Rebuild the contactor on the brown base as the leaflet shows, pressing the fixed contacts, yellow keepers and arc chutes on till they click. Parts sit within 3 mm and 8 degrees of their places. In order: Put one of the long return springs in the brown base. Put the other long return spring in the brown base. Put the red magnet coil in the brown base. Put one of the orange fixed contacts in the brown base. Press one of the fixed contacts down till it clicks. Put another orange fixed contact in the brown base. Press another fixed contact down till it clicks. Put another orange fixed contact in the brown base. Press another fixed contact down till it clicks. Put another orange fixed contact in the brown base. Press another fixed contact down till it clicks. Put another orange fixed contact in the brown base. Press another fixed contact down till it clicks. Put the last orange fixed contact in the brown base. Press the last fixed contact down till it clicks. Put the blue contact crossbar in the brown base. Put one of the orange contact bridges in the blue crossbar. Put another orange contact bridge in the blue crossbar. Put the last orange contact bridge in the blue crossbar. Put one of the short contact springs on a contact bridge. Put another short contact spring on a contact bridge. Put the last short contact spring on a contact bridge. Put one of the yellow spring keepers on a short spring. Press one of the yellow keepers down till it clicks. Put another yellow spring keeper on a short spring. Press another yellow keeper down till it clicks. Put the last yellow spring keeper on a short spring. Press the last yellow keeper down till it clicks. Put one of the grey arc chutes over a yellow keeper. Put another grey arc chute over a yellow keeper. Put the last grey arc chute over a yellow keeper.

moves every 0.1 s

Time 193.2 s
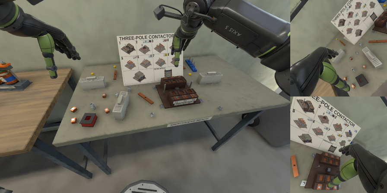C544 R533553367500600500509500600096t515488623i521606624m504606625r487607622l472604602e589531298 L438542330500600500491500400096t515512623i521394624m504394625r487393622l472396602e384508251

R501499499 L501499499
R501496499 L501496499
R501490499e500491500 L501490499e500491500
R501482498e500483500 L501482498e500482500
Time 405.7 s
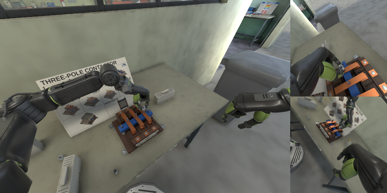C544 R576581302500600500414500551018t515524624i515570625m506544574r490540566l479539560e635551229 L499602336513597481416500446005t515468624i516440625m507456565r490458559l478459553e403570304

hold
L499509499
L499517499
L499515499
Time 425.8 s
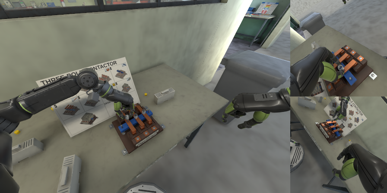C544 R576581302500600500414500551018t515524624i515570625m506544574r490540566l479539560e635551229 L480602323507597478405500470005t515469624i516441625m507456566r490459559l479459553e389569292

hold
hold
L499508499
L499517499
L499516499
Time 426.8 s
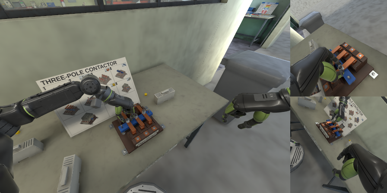C544 R576581302500600500414500551018t515524624i515570625m506544574r490540566l479539560e635551229 L480608323507597477405500470005t515469624i516441625m507456566r490459559l479459553e389571291

Lt499500500i500501500
Lt500502500i500498500
Lt501504500i500496500
Lt501506500i500492500m500500502r500500502l500500501
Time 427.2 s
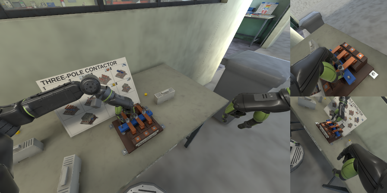C544 R576581302500600500414500551018t515524624i515570625m506544574r490540566l479539560e635551229 L480608323507597477405500470009t515471624i516438625m507456566r490459559l479459553e389571291

Li499492500
Lt499502500m500500502l500500502
Lm500500502r500500502
L499498499m500500502l500500502
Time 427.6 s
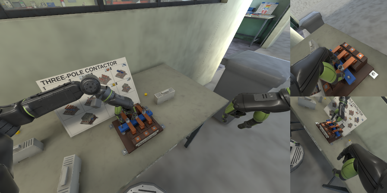C544 R576581302500600500414500551018t515524624i515570625m506544574r490540566l479539560e635551229 L480608323507597477405500470017t515476624i515431625m507456568r490459561l478459555e389571291

Lm500500502r500500502
L499492499m500500502r500500502l500500502
L498480498500499500500m500500502r500500502
L485475496500495500500m499500502r500500502
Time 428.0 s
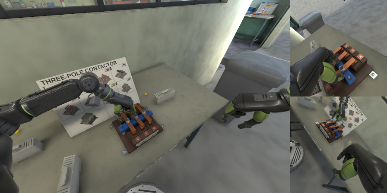C544 R576581302500600500414500551018t515524624i515570625m506544574r490540566l479539560e635551229 L480604323507597478405500469017t515475624i515430625m507457571r490459564l478460558e388570292

L463480493500490500500m499500502r500500502l501500501
L447485490500486500500m500500502
L442488489500483500500m500500502l501501501
L443490490500483499500m500500502
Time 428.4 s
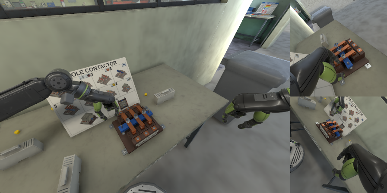C544 R576581302500600500414500551018t515524624i515570625m506544574r490540566l479539560e635551229 L460597320512597480413500451017t515475624i515430625m506457573r490459566l479460559e375562273

L444490490500484500500
L444490491500484500500l500501501
L444490491500484500500
L444491491499484500500e496480446
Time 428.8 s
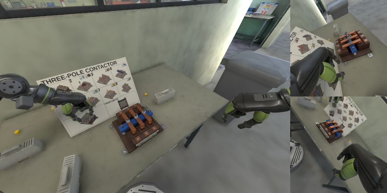C544 R576581302500600500414500551018t515524624i515570625m506544574r490540566l479539560e635551229 L436593316517597484428501430017t515475624i515430625m506457574r490459566l479461560e368550246

L443494492499483500500e501485451
L442497494500483500500
L443501495500483501500
L443504497499483501500
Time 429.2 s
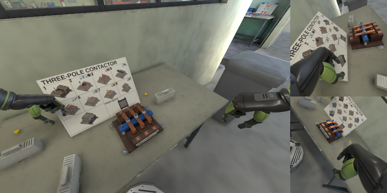C544 R576581302500600500414500551018t515524624i515570625m506544574r490540566l479539560e635551230 L410592314521597489449501414017t515475624i515430625m506457574r490459566l479461560e369544226

L445508499499483500500
L445512501500483500500
L445515503500483501500
L446517504500483501500
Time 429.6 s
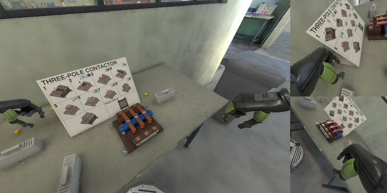C544 R576581302500600500414500551018t515524624i515570625m506544574r490540566l479539560e635551230 L385597314523597494473501404017t515475624i515430625m506457574r490459566l479461560e371542220

L447519505500484500500
L448521506500484500500
L449521506500483501500
L449520506500483501500
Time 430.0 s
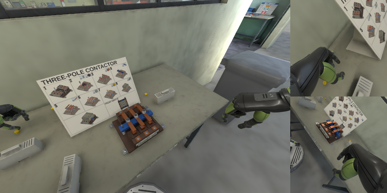C544 R576581302500600500414500551018t515524624i515570625m506544574r490540566l479539560e635551230 L362606316524597500499500400017t515475624i515430625m506457574r490459566l479461560e370543223

L449520506500484501500
L450520506500484501500
L454519506500485501500
L464516505500488501500
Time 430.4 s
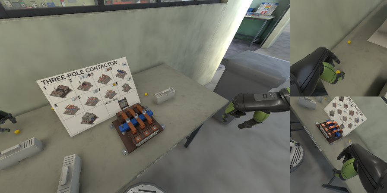C544 R576581302500600500414500551018t515524624i515570625m506544574r490540566l479539560e636551230 L339615319524597505522500403017t515475624i515430625m506457574r490459566l479461560e368548231

L476513503500492501500
L488508502500496501500
hold
hold
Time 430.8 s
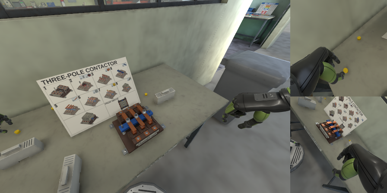C544 R576581302500600500414500551018t515524624i515570625m506544574r490540566l479539560e636551229 L332620320523597507530500405017t515475624i515430625m506457574r490459566l479461560e368550235

hold
hold
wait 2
L502499501
L503499501
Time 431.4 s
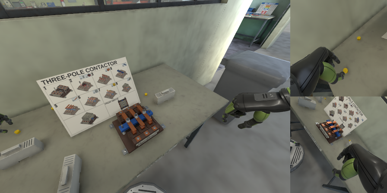C544 R576581302500600500414500551018t515524624i515570625m506544574r490540566l479539560e636551230 L332620320522597507530500405017t515475624i515430625m506457574r490459566l479461560e368550235

hold
hold
hold
L501508499t500498500i500503500l500500499
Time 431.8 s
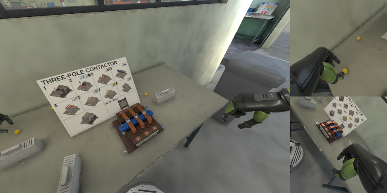C544 R576581302500600500414500551018t515524624i515570625m506544574r490540566l479539560e636551230 L333620320522597507530500405017t515475624i515430625m506457574r490459566l479461560e368549235

L502518499t501495499i501506499m500500498r500500497l501500498
L501521500t500499500i500502500m500499500r500501500l501500500
L501519500t500502501i500498501l500500501
L501514500500499500500r500500502
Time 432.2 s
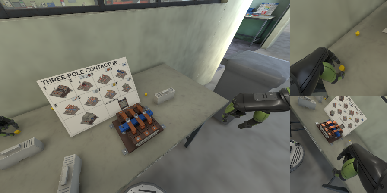C544 R576581302500600500414500551018t515524624i515570625m506544574r490540566l479539560e636551230 L333629320522597507530500405016t515474624i515431626m506456574r490460566l479461560e368551237

L501510500i500499500m500500501
L501504500500500500500
hold
hold
Lt500494500i500505500
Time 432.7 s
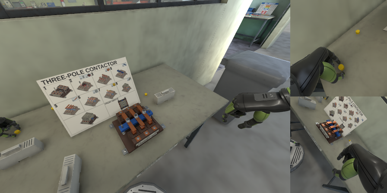C544 R576581302500600500414500551018t515524624i515570625m506544574r490540566l479539560e635551230 L333631320523597507531500405016t515475624i515431625m506456574r490460566l478461560e367552238

L502499500
Lt500494500i500505500
Lt500495500i500505500
Lt500495500i500505500
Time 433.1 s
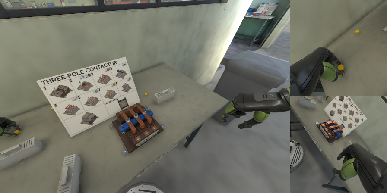C544 R576581302500600500414500551018t515524624i515570625m506544574r490540566l479539560e635551230 L333631320523597507531500405008t515469625i516437626m506456574r490460566l478461560e368552238

Lt500497500
Lt500495498i501505498m500500499r500500499l501500499
Lt500492497i501507497m500500497r500500497l501500497
Lt500493498i501505498
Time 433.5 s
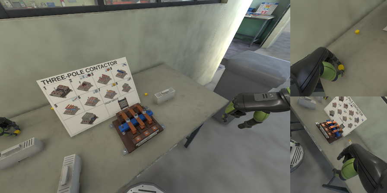C544 R576581302500600500414500551018t515524624i515570625m506544574r490540566l479539560e635551230 L333631320523597507530500405006t515468624i516439625m506456573r490460565l479461559e368552238

Lm500500497r500500497l500500497
Lm500500497r500500497l500499498
Li500506499m500500497r500499498
L502497500l500499499
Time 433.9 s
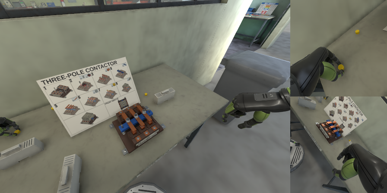C544 R576581302500600500414500551018t515524624i515570625m506544574r490540566l479539560e635551230 L333631320523597507530500405006t515468624i516438625m506456569r490460561l479460556e368552238

L510489499500502500500
L520481498500504500500
L536476496500508500500
L550475494500511500500
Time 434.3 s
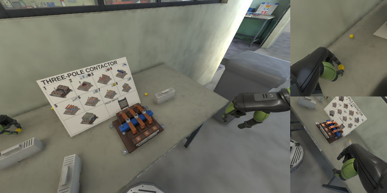C544 R576581302500600500414500551018t515524624i515570625m506544574r490540566l479539560e636551230 L342624319523597506524500403006t515468624i515438626m507456568r490459561l478460555e368548231

L555475494500511500500
L556475494500512500500
L557476495500512500500i501507498r500499499
L556476495500512499500t501493498m500500499l500500499
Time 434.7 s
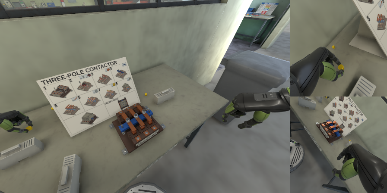C544 R576581302500600500414500551018t515524624i515570625m506544574r490540566l479539560e635551230 L367614316523597502506500400006t515468624i515439626m507456568r490459561l478460555e371541222

L556476495500512499500t501492498i501508498m500500498r500499498
L557477495500512499500l500499498
L557479497500512499500m500500498
L558482499499512499500r500500499
